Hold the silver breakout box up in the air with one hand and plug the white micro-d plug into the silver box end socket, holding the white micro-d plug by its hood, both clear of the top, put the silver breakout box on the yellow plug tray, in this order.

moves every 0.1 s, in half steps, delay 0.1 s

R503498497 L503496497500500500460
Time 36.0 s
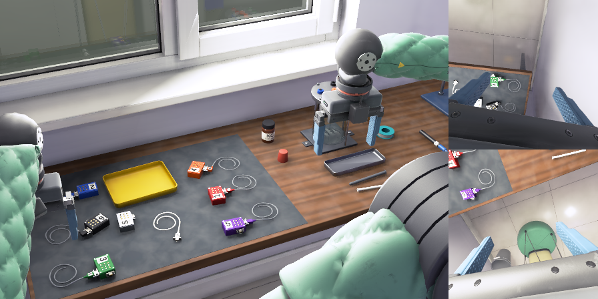C536 R561674490500600500596500528110e686636501 L417681427500600500404500472110e440661308

L519510520507494495460e494494513
L547534556518488486460e487484518
R503496500 L559548578519486482460e489496533
L554550586515488487478
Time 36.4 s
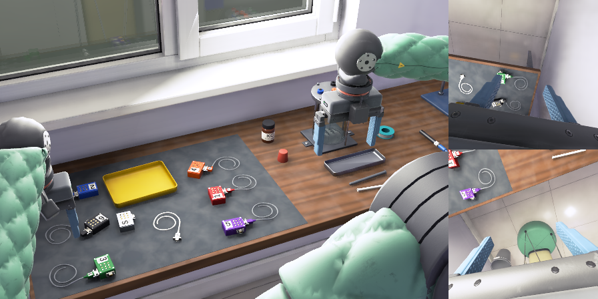C536 R562674490500600500596500528110e686636501 L422686435506600507406508467068e439659308

L541546589
L532546593500500500500
L526546599496502504500
L523544599495504506500
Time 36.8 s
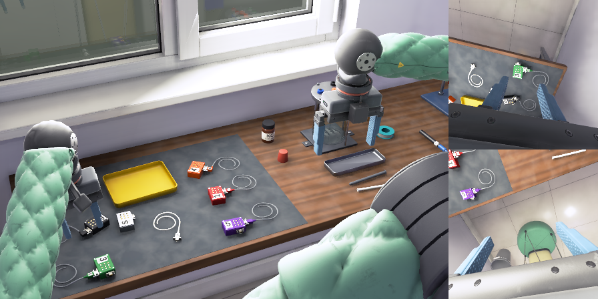C536 R561674490500600500596500528110e686635501 L430698457509599509408512464052e440667327

L524546602493504507500
L524546602493504507500
L525544604496504507500
L525544601496504507500
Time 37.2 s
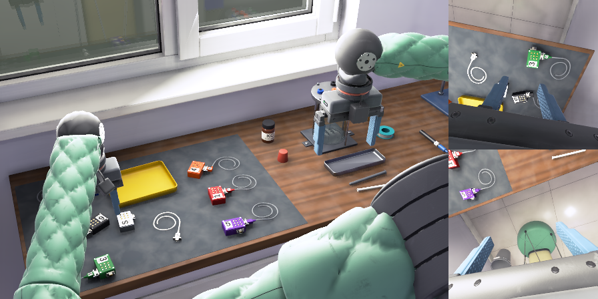C536 R562674490500600500596500528110e686635501 L434708475505600505406507466052e443672345

L525548595495504506500
L521552587495502506500
L516552569497502506500
L512552546499502504500
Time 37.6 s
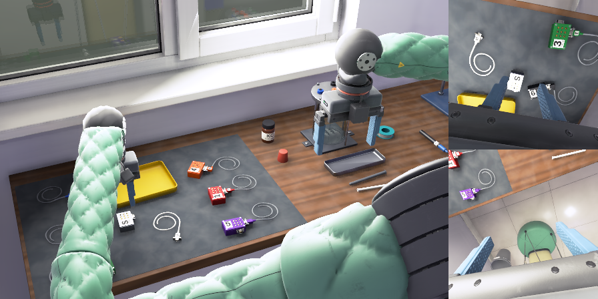C536 R562674490500600500596500528110e686635501 L438719495502600501405502467052e450677367

L508546526
L503532508499500501500
L503516500
L503504497
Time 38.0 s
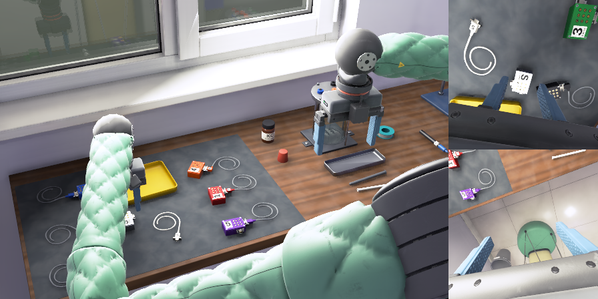C536 R562674490500600500596500528110e686635501 L439728500500600499405500468052e454679374

hold
L501496499
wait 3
L503492497
L504492496
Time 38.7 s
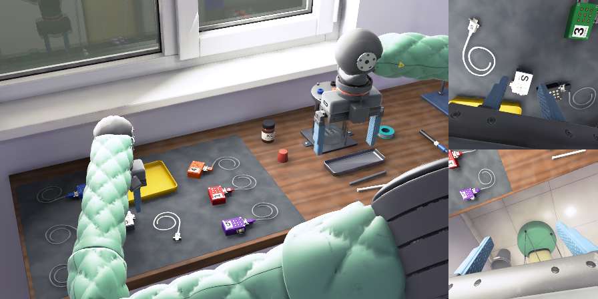C536 R561674490500600500596500528110e686635501 L439728500500600499405500468052e454680374

hold
hold
hold
L501504501
L501514501501500501500
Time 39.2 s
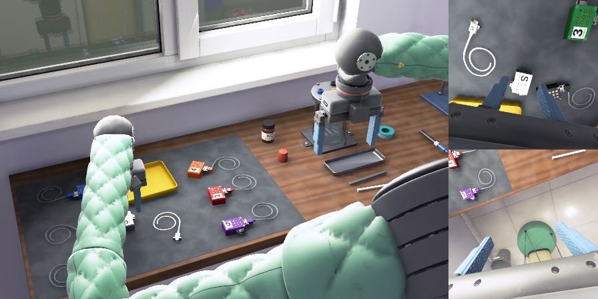C536 R561674490500600500596500528110e686635501 L439728499500600499405500468052e454680374

L500530500
L499542501
L499542501
L501534501501500501500
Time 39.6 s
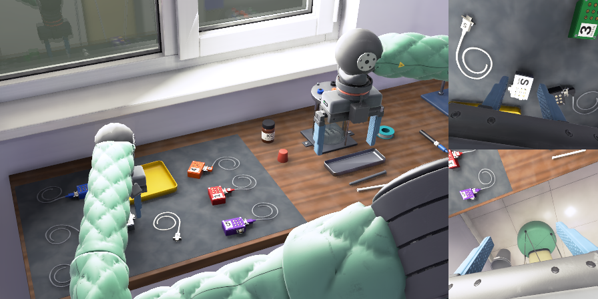C536 R562674490500600500596500528110e686635501 L439734500500600500405500468052e456681374

L503520500
L503510500
L501500499
hold
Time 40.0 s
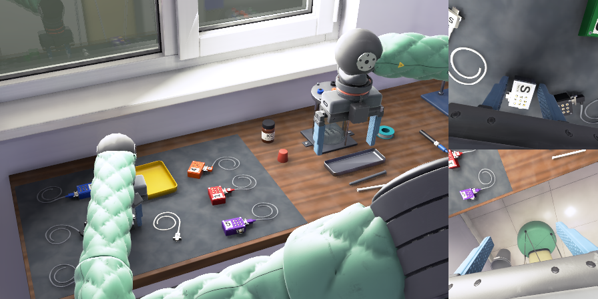C536 R561674490500600500596500528110e686635501 L439740500500600500405500468052e457683374

hold
hold
R501498499500500500460 L501496499500500500460
R501498499500500500460 L501496499500500500460
R503498497500500500460 L501496499500500500460
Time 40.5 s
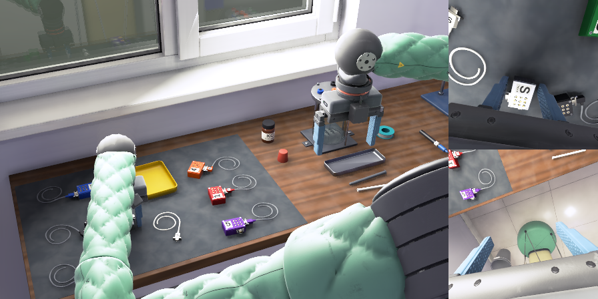C536 R561674490500600500596500528100e686635501 L439740500500600500405500468052e457683374

R504496498500500500471 L503494500500500500460
L503496500500500500490
L501496499500500500490
L503492497500500500490
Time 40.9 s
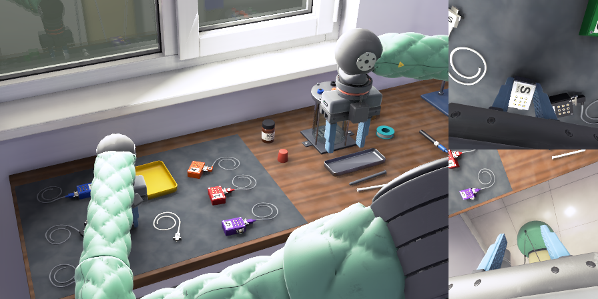C536 R562674490500600500596500528060e686635501 L439740501500600500405500468034e457683374

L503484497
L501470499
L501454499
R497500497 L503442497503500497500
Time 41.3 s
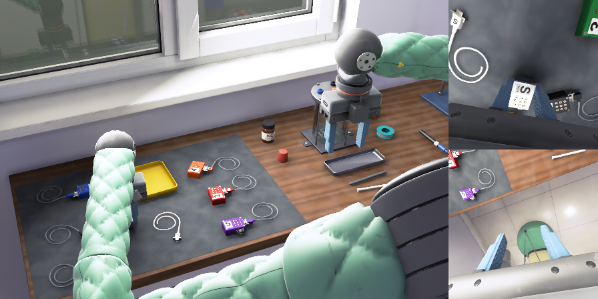C536 R562674490501600500596500528060e686635501 L439736500500600500405500468034e457682374

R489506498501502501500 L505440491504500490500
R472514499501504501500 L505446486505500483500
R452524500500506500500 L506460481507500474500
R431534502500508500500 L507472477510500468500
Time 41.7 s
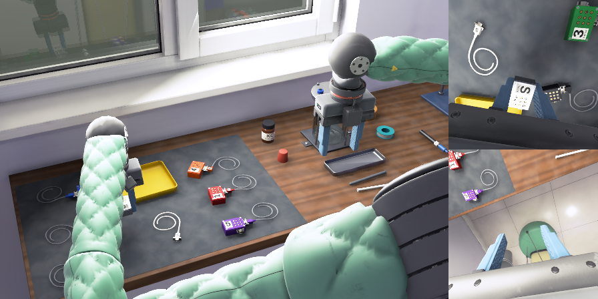C536 R556677490500600500597500526060e680637502 L439725498511599504406512469034e454680371

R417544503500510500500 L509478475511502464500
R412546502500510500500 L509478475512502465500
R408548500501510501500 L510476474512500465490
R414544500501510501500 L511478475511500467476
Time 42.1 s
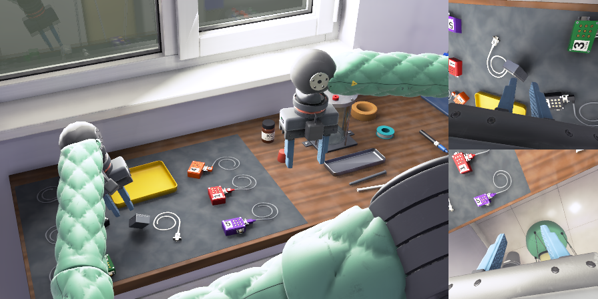C536 R539686491501600499598499520060e667640501 L441721494533594511411535471024e454682366

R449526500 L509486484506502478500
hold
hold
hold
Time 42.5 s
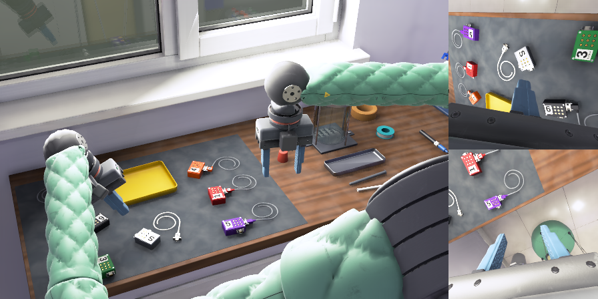C536 R530691491501600500599499516060e656643499 L442720491545588515416547473000e455684363

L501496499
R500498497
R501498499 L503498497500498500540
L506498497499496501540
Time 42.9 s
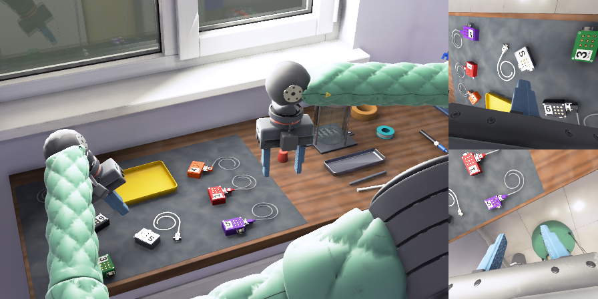C536 R530691491500600500599500516060e656643499 L441719491545588514416547473000e455684363

L510498495497492506540
L515500495493484510525
L519506493489478515500
L522508493488472516500
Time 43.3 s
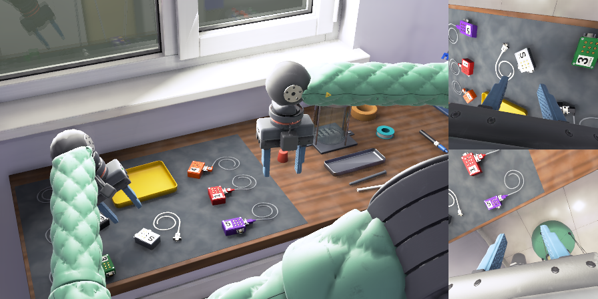C536 R530691491500600500599500516060e656643499 L443720491539591515416542465053e455685361

L522508493487468518500
L522508493487468518500
L524508492487468518500
L525508490487468518500
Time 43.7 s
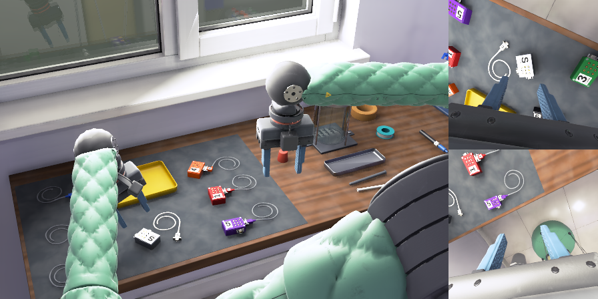C536 R530691491500600500599500516060e656643499 L448723490524596513422527443053e457687359

L524506489485468519500
L524506489485470519500
L525506490487470518500
L522506490488472516500
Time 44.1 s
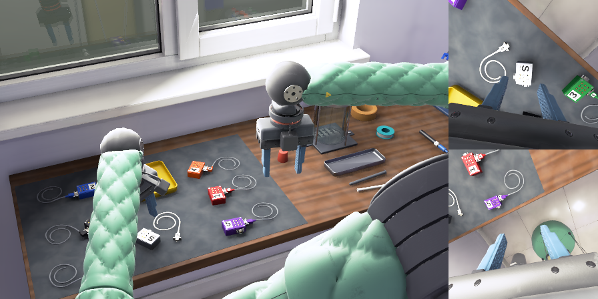C536 R530691491500600500599500516060e656643499 L452725488509599506435511425053e459689359

L518504492489478512500
L512500495493486507500
L508498497496492504500
L506498497497496503500
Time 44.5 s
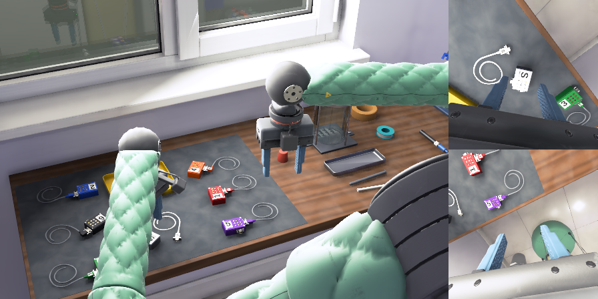C536 R530691491500600500599500516060e656643499 L456726486500600501446501416053e461691361

hold
L501496499
hold
L501500499
L503508500
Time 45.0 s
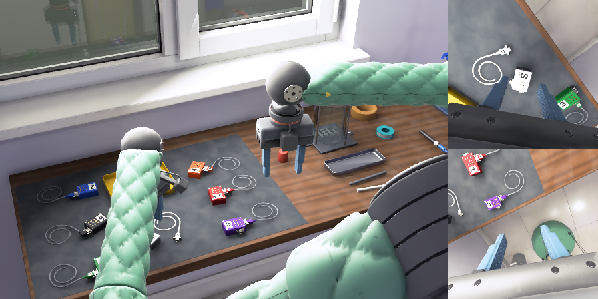C536 R530691491500600500599500516060e656643499 L456727486500600500447500415053e462691361

L503520500
L503536500503500500500
L503546500
L503546500
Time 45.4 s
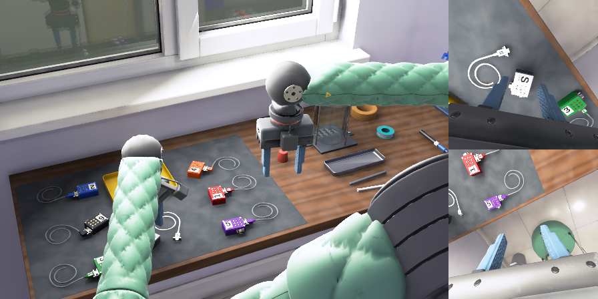C536 R530691491500600500599500516060e656643499 L456733487500600501447501415053e463692361

L501534499
L503518497
L503508497
L501500499
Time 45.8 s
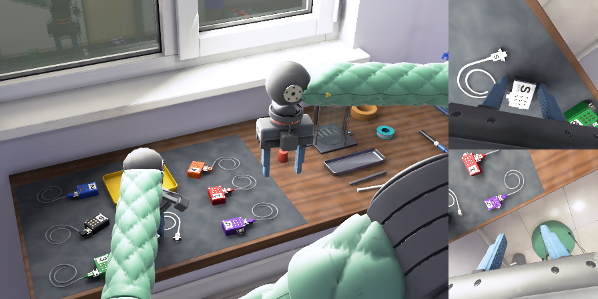C536 R530691491500600500599500516060e656643499 L456740487500600501447501415053e465694360

hold
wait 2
L501496499500500500460
L501496499500500500460
L503496500500500500460
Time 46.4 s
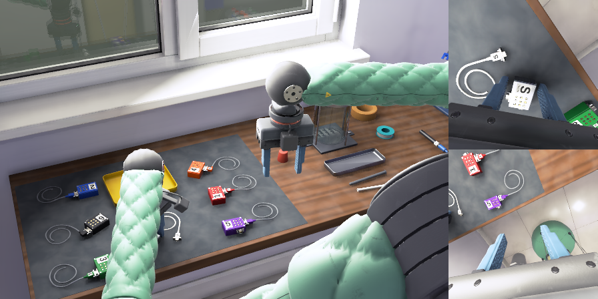C536 R530691491500600500599500516060e656643499 L456740487500600501447501415053e465694360

L503496500500500500462
hold
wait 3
L501492499
L501484499
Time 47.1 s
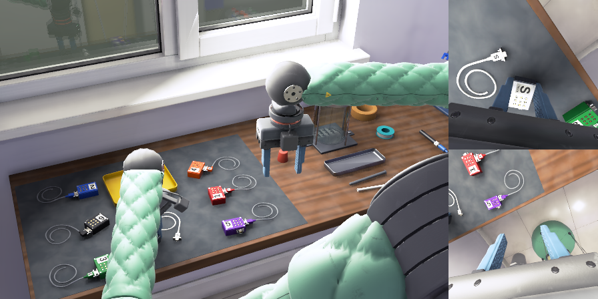C536 R530691491500600500599500516060e656643499 L456740487500600501447501415034e465694360

L501472499
L501454499500498500500
L503440500500496497500
L503432506500494492500
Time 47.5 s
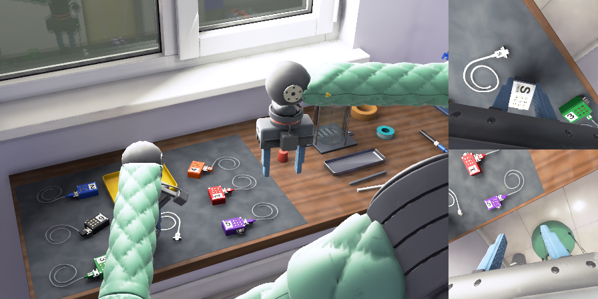C536 R530691491500600500599500516060e656643499 L455733487500600501448501415034e464693360

L502438510498490485500
L499444516499482477500e504492544
L500454518499478472500e491480540
L498456523498476469500e475466537
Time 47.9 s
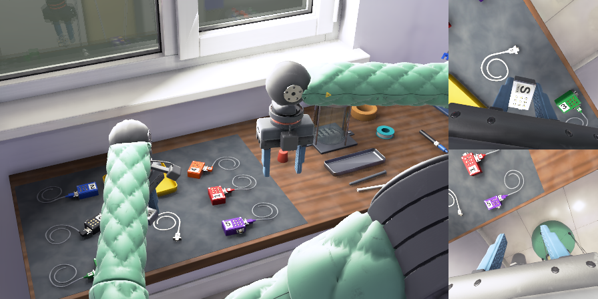C536 R530691491500600500599500516060e656643499 L455722489513599501457506410034e463692365

L497454524498476469500e465456533
L498456523500476467500e468458530
L498456523498476466500e479466529
L498456523498476466500e485470532
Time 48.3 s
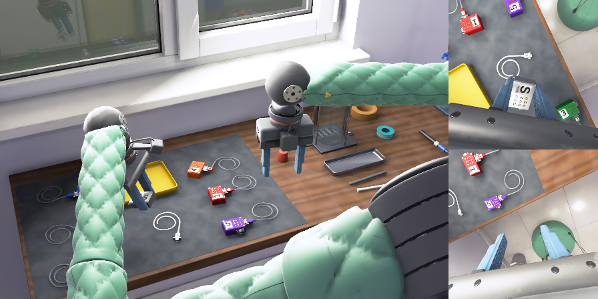C536 R530691491500600500599500516060e656643499 L454714495535594504475513404034e456684369

R501498499 L498456526498476469500e495482533
R493502499500502500500 L497454524498476469500
R477510498 L497456524498476469500
R456520498500504500500 L496454526500476467500
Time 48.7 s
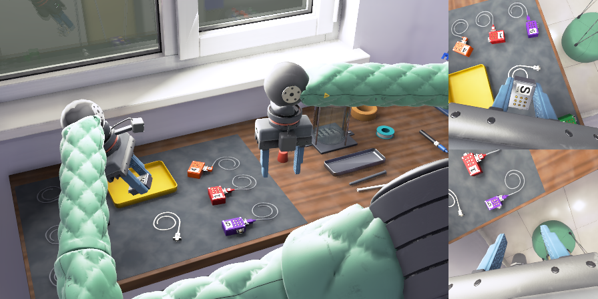C536 R528692491501600500599499516060e655643499 L454705500555583510496515401034e455681373

R439530499500508500500 L497454524498476469500
R422540500501510501500 L497454524497476468500
R412544502501510501500 L496454526497476468500
R408546500501510501500 L497454527500476467500
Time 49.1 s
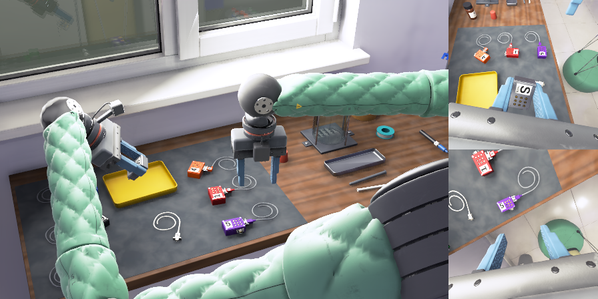C536 R512701491501600500600499509060e638646495 L452695506572567521518511402034e459683379

R409546502501510501500e396522457 L496452526498476469500
R408548500501510501500 L496452526498476469500
R411548500501510501500 L494452527498476469500
R408546500500510503500 L494452527500476467500
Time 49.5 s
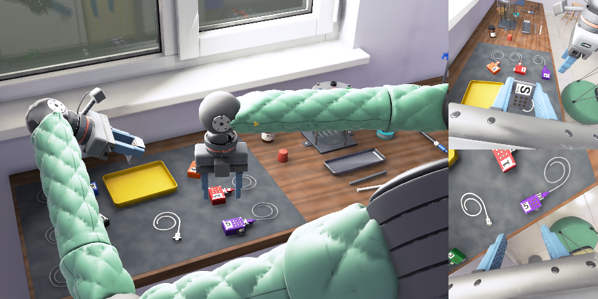C536 R495710492501600500600499503060e624649489 L450687512579552532535505406034e462684382

R412546502500510503500 L493454526498476469500
R424550501501510501500 L494458522499478472500
R439554499503508503500 L497464519499482477500
R459554498 L499474513501488484500
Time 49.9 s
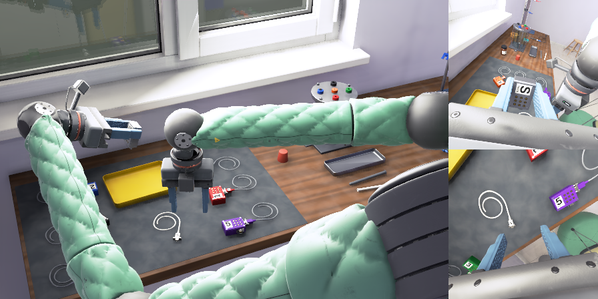C536 R477721492501600499600499496060e604649478 L448679517583535545549494413034e466687385

R476544500501502501500 L500482508500494492500
R492530500
R500518500
hold
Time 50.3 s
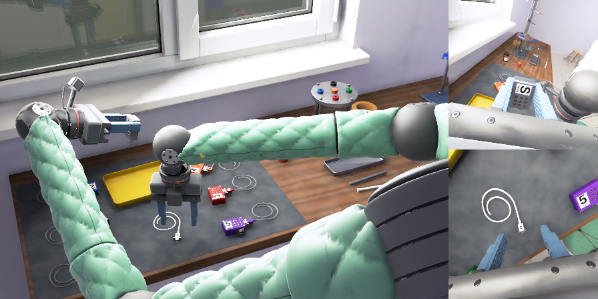C536 R472730493501600500600499494060e596651471 L448677519583530548552491415034e468688386

hold
R503496497
hold
L503496497
hold
R506494497
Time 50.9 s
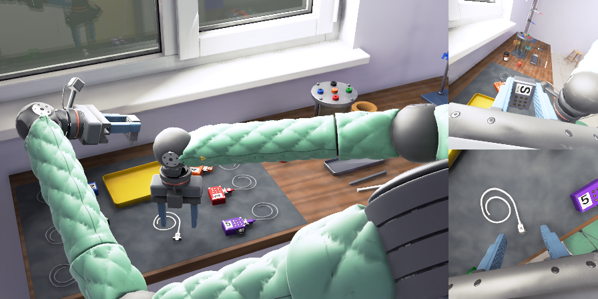C536 R472731493500600500600500494060e596652471 L448677518583530548552491415034e468688386

R506492497 L504496498
hold
hold
hold
R500502500500500500470
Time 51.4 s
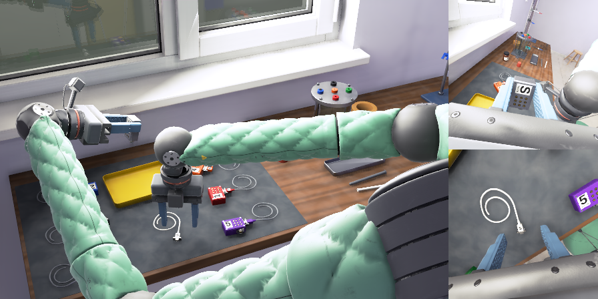C536 R472730492500600500600500494060e596652471 L448677518583530548552491415034e468688386

R497510503501498501500
R496520504
R496528507500498500500
R499532504500498500500
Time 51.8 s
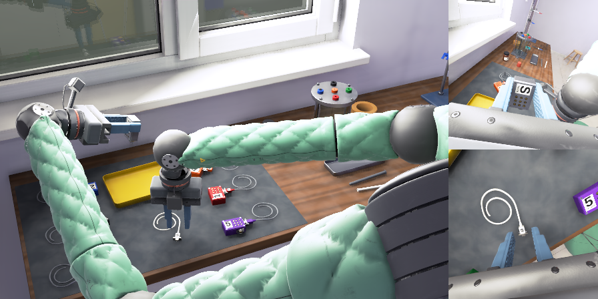C536 R471733493500600500600500495030e595652470 L448677518583530548552491415034e468688386

R501530501
R504520498 L504494498
R504512498e473510470
hold
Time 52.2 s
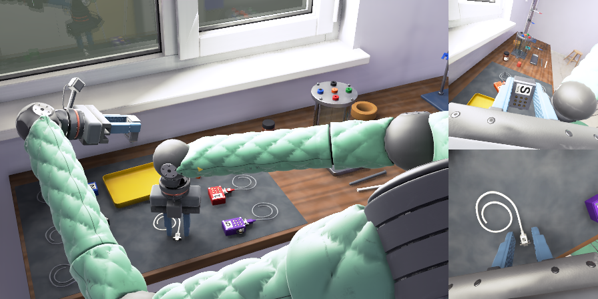C536 R471740494500600500600500496030e592654467 L448677518583530548552491415034e468688386

hold
hold
R503498497500500500470
hold
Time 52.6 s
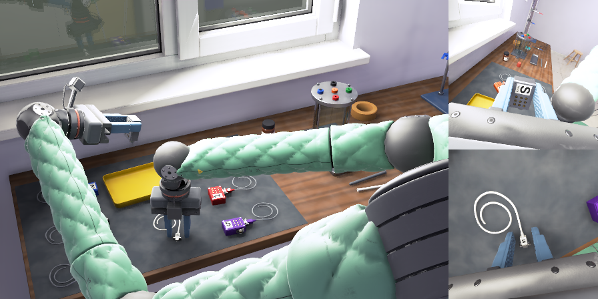C536 R471741494500600500600500496030e592655466 L448677518583530548552491415034e468688386

hold
hold
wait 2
R504496498
R504490498
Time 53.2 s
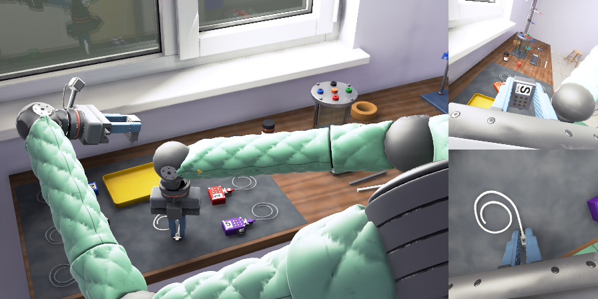C536 R471741494500600500600500496010e592655466 L448677518583530548552491415034e468688386

R504478498
R501458499
R501444499497500503500
R501440499493504505500
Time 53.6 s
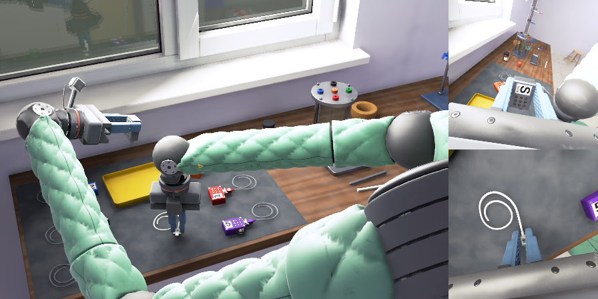C536 R471735494500600500600500496010e593654468 L448677519583530548552491415034e468688386

R501446499486506506500
R497460497479508511500
R496474499472512516500
R496482499468514517500
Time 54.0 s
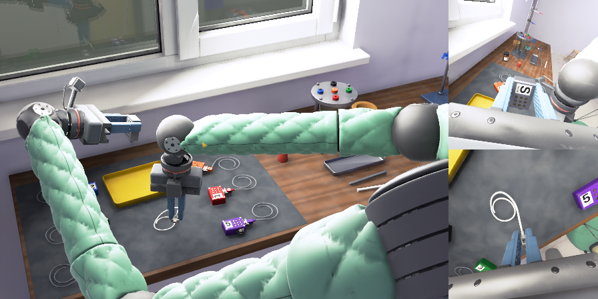C536 R470726494492599486599507489010e597653472 L448677518583530548552491415034e468688386

R496482499468514517500
R496482499467514519500
R493484499467514519500
R494482500467514519500
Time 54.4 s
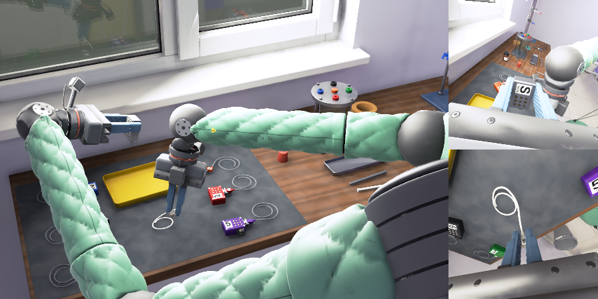C536 R468723494479592467597514478010e600656472 L448677518583530548552491415034e468688386

R494482497470514519500
R494482500470514519500
R494480500468514517500
R494480500467514519500
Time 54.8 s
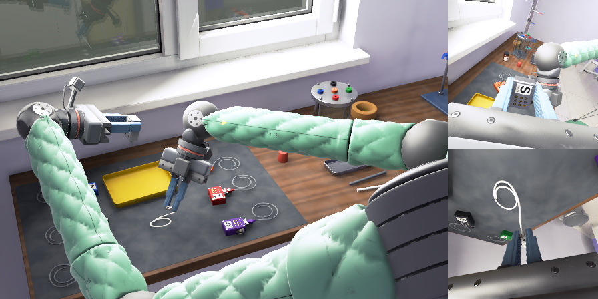C536 R466720495464579450591520465010e602661470 L448677518583530548552491415034e468688386

R494478503467514519500
R496478502467514519500
R496478502467516519500
R494478503467516519500
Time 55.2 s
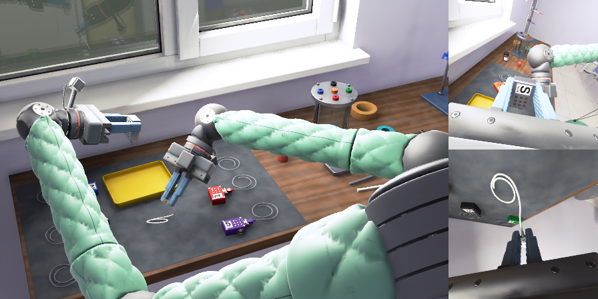C536 R465717495449560438584521451010e603666467 L448677518583530548552491415034e468688386

R494478503468514517500
R494476503468514517500 L506496497
R497476503467514519500 L511496494
R497476506467514519500 L522498490
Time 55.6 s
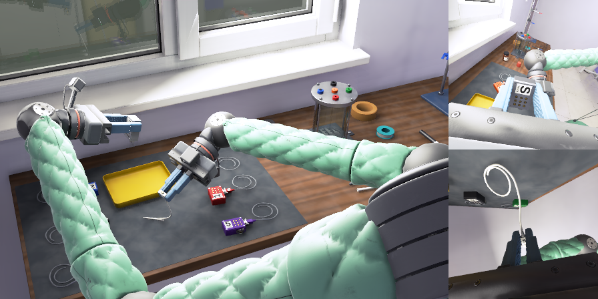C536 R463712497435534432575517436010e603671462 L449677518583530548552491415034e468688386

R497476506467514519500 L531498487
R497476506470514519500 L540498482
R497474506468516520500 L544496481
R499474507467516519500 L547498481
